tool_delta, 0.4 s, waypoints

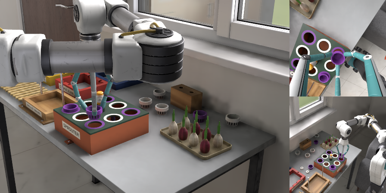R -153 475 1058, 0 100 1, -76 0 -64, 44, tips 0 -28 199, 25 15 199, -24 14 199. Base. Camera 605, 0 38 92, 100 0 0

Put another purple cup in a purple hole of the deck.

R501502514500501499485t500508498i489494497m511493497 B500500500
